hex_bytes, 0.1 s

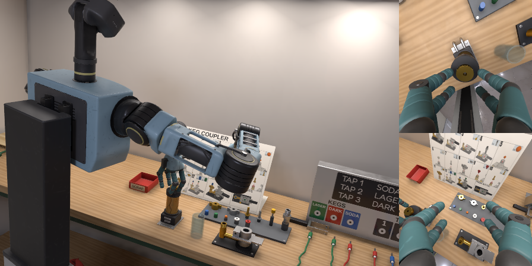R 193 595 1408, -4 76 64, 100 0 7, 72, tips 19 -44 131, 19 44 131, -19 44 131, -19 -44 131. L -33 714 1415, 0 100 0, 65 0 -76, 41, tips 18 29 131, 19 -29 131, -19 -28 131, -19 27 131. Base. Camera 1730, 4 33 94, 99 -11 0

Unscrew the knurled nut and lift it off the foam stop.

8008008008008008005B18008008008008008008008008008008008008017E58027F28029DDA17800800800800800800800800800800800800800800800
